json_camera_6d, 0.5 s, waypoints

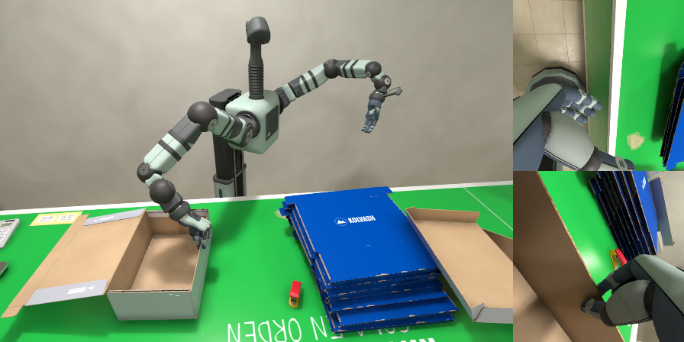R -166 224 898, 1 97 26, 100 -1 2, 0, tips 13 35 104, 13 48 105, 5 38 53, -8 36 47. L 475 -201 1260, -55 60 -57, -14 -75 -65, 68, tips 13 1 104, 17 -79 106, 4 -80 105, -11 -80 102. Base. Camera 766, -1 -85 -53
{"right": {"position": [-0.166, 0.224, 0.898], "rotation": [-0.017, -0.256, 0.967, 1.000, -0.012, 0.015], "gripper": 0.000, "thumb": [0.013, 0.035, 0.104], "index": [0.013, 0.048, 0.105], "middle": [0.005, 0.038, 0.053], "ring": [-0.008, 0.036, 0.047]}, "left": {"position": [0.475, -0.201, 1.260], "rotation": [0.821, 0.282, -0.497, -0.138, -0.746, -0.651], "gripper": 0.068, "thumb": [0.013, 0.001, 0.104], "index": [0.017, -0.079, 0.106], "middle": [0.004, -0.080, 0.105], "ring": [-0.011, -0.080, 0.102]}, "base": [0.000, 0.000, 0.000]}

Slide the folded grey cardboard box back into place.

{"right": {"position": [-0.166, 0.224, 0.898], "rotation": [-0.018, -0.256, 0.967, 1.000, -0.011, 0.016], "gripper": 0.014, "thumb": [0.013, 0.020, 0.104], "index": [0.013, 0.060, 0.105], "middle": [0.005, 0.036, 0.058], "ring": [-0.008, 0.035, 0.050]}, "left": {"position": [0.475, -0.201, 1.260], "rotation": [0.821, 0.281, -0.498, -0.139, -0.747, -0.650], "gripper": 0.068, "thumb": [0.013, 0.001, 0.104], "index": [0.017, -0.079, 0.106], "middle": [0.004, -0.080, 0.105], "ring": [-0.011, -0.080, 0.102]}, "base": [0.000, 0.000, 0.000]}
